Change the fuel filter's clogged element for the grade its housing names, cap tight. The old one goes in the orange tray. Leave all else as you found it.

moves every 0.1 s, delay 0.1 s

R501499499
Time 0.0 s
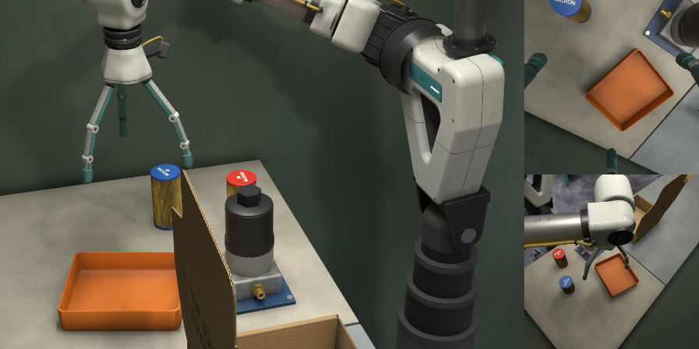C530 R446673568500600500530500405175t500404700i583548700m417548700e475614651

B499503499
B496512496
B493525491
B490537487
R505497493 B487547484
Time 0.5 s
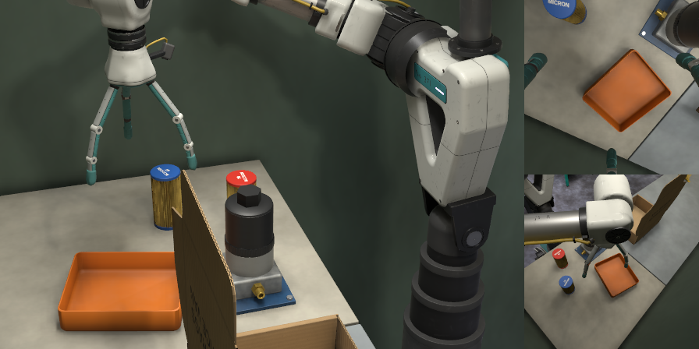C530 R449674566501600499528499404175t500404700i583548700m417548700e479614648

B485554482
B483558480
B483559479
B483559479
B484556480
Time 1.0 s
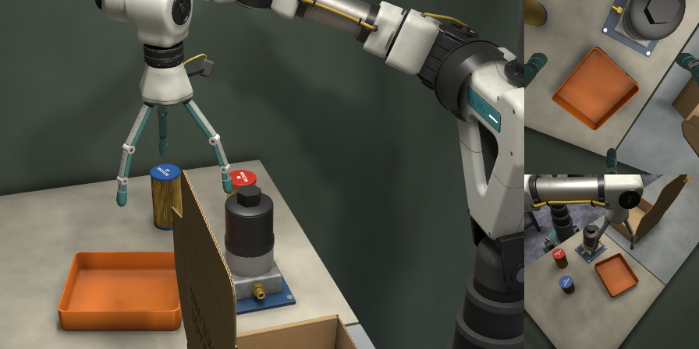C530 R465673547500600500522500402175t500404700i583548700m417548700e499614629

R500500502 B485552482
B487544484
B490535487
B493524492
B496512496
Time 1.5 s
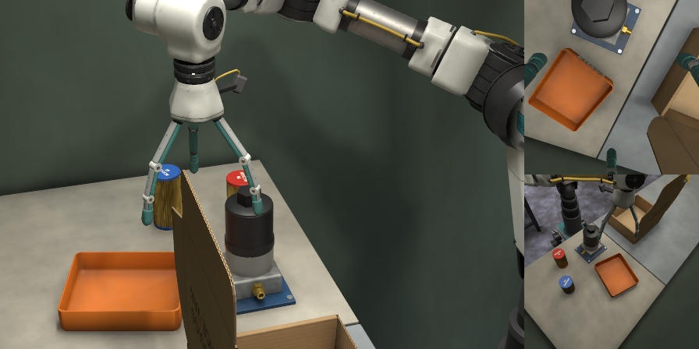C530 R477673533500600500515500401175t500404700i583548700m417548700e518614612

hold
hold
hold
hold
hold
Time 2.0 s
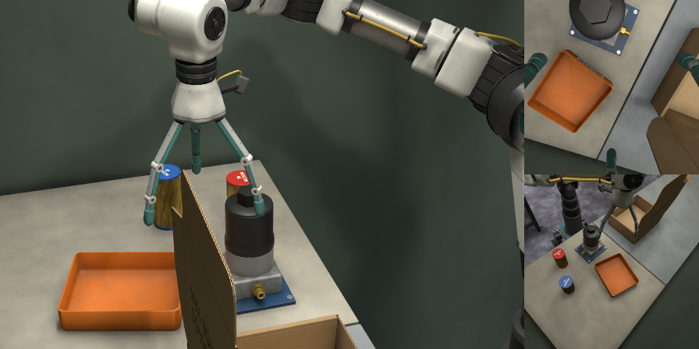C530 R477674535500600500515499401175t500404700i583548700m417548700e519614612

hold
hold
hold
hold
R502499500
R506498505t500506500i495497500m505497500
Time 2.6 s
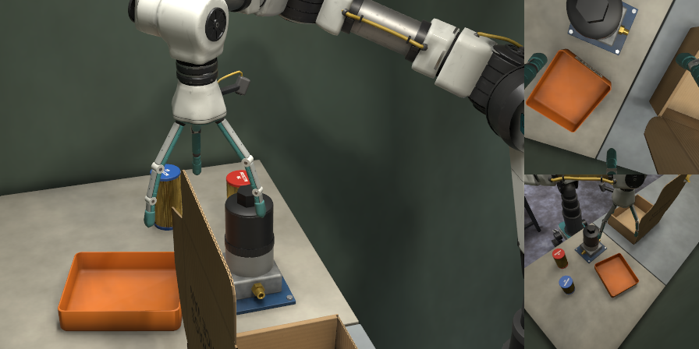C530 R477673533500600500515500401175t500404700i583548700m417548700e519614611

R512497511t500512500i490494500m510494500
R522496524t500512500i490494500m510494500
R531496536t500511500i491495500m509495500
R538498544t500511500i490495500m510495500
R539502546t500511500i491495500m509495500
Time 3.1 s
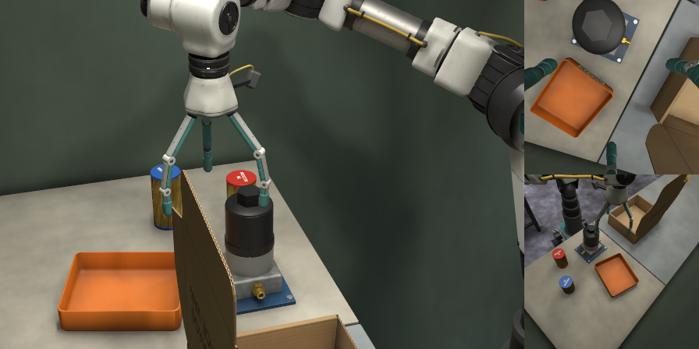C530 R482673540500600500515500401151t500419700i571541700m429541700e522614619

R532507536t500511500i491495500m509495500
R522509524t500504500
R512508511t500520500i474485500m526485500
Rt500503500i498499500m502499500
R503501500t500511500i488493500m512493500
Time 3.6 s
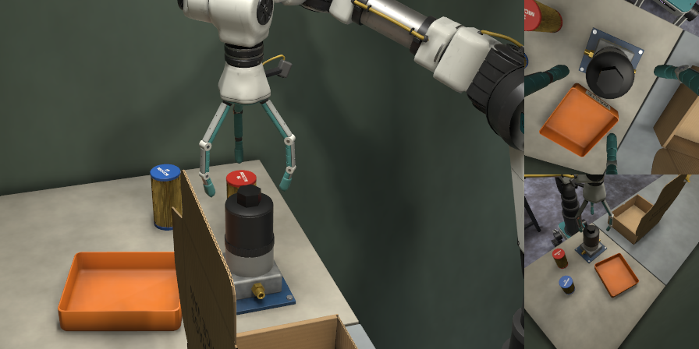C530 R493675554500600499515500401111t500437700i553531700m447531700e529617634

Rt500492499i511506499m489506499
Ri507504499m493504499
hold
Rt500498500
hold
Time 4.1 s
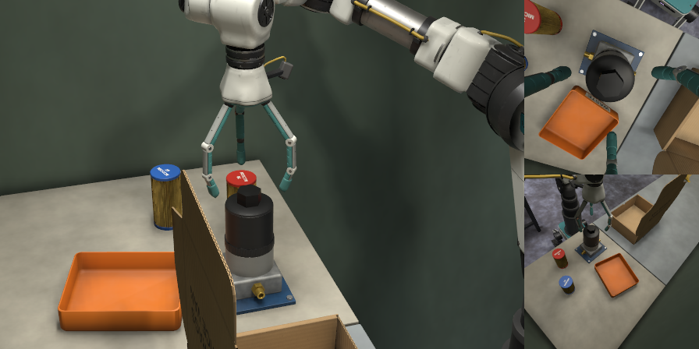C530 R494676554500600500515500401117t500435699i556532700m444532700e529617634

R502498498
hold
R502498498
R502498498
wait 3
R501503501t500505500i496498500m504498500
R501508503t500511500i491495500m509495500
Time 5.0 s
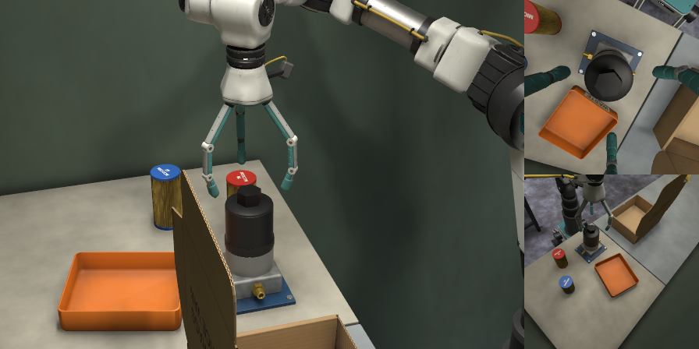C530 R494676554500600500515500401118t500435699i556533699m444533699e529617634

R501519505t500506500i492495500m508495500
R501529505t500522499i473484498m527484498
R501536504t500503500i498499500m502499500
R501536502
R502528500e500512506
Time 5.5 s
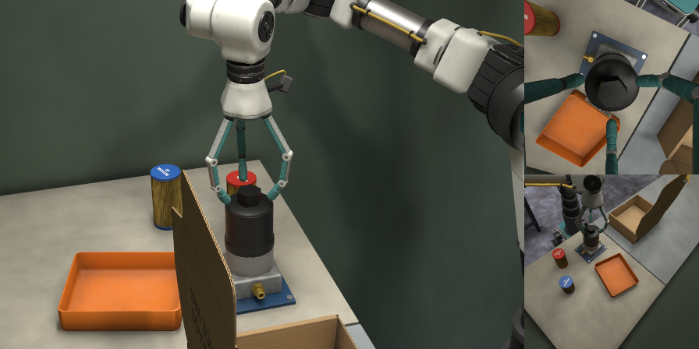C530 R494684555500600500515500401072t500455699i535521699m465521699e529621636

R502518499e501506504
R502510499i501500500m499500500
Rt500503500i497498500m503498500
R501502499t500505500i496497500m504497500
R501501499t500505500i496497500m504497500
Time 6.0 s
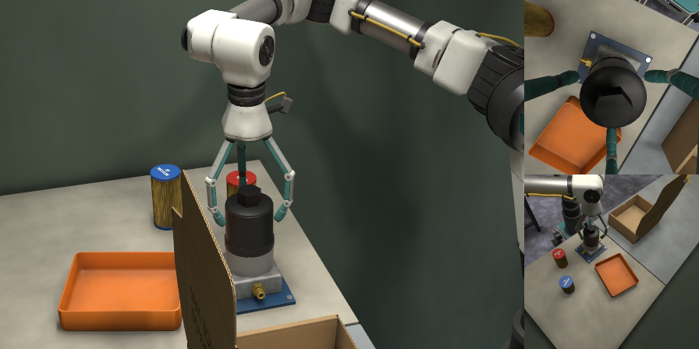C530 R494692556500600500515500401093t500447699i546527699m454527699e528624637

Rt500505500i496498500m504498500
Rt500505500i495498500m505498500
Rt500505500m504498500
Rt500505500i500501500m504497500
Rt500499500m504497500
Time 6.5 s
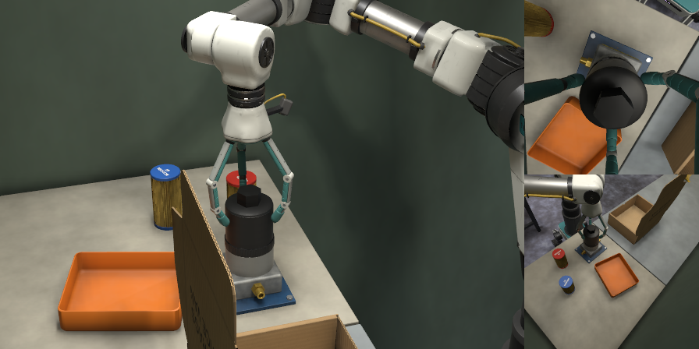C530 R494693556500600500515500401079t500455699i542524699m461523699e528624637

Rt500501500i499499500m501500500
Rt500518497i476486496m521488496
Rt500537491i454473487m542476486
Rt500549484i440465475m558467474
hold
R501498498500495500500
R502498498500486500500t500546486
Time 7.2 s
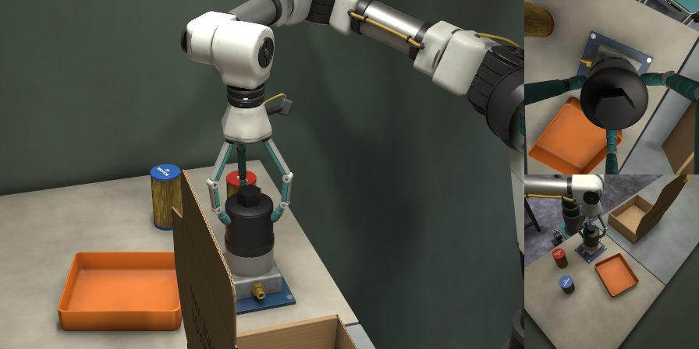C530 R494693556500600500515500401074t500459698i540524699m464521699e529624637

R502498498500471500500
R501498498500453501500
R501498498500439501500i444462476m560470474
R501498498500430501500e499506501
R502498498501427500500
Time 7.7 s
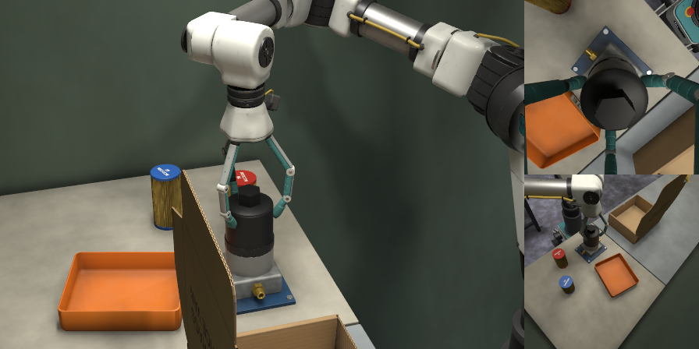C530 R494693556500600499555499416074t500459698i539525699m463520699e528626638

R503498499501427500500
R503498500500427501500
R502498500500427501500e501507504
R502498501500426501500
R502498501500426501500
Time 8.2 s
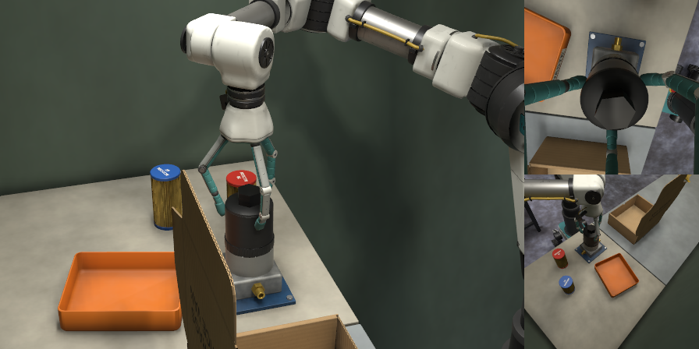C530 R494693555500600500600500501074t500459698i540524699m464521699e527628637

R501498501500427500500
R501498502500427500500e500506502
R500498502500427501500
R500498502499427501500
R499498502499427501500e501506503
